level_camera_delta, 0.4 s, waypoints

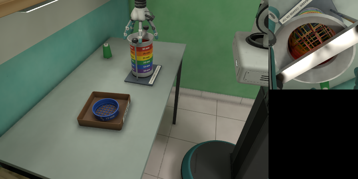R 11 414 1023, -3 100 1, -94 -3 35, 158, tips 0 -91 147, 112 -37 129, 53 73 147, -53 73 147, -113 -37 129. Camera 671, -4 61 79, 100 6 0

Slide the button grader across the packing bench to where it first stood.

R500520500500500501500t500500500i500500500m500500500r500500500l500500499
